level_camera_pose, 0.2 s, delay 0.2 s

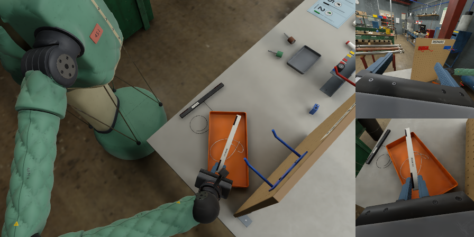R 61 907 200, 29 66 69, 92 0 -39, 17. L 317 394 643, 34 7 -94, -94 10 -33, 110. Camera 981, -9 91 40, 100 10 0
R515727300529566569592500461017 L579599411534507406406510467110

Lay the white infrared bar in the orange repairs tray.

R517738300529566569592500461000 L579598411534507406406510467110
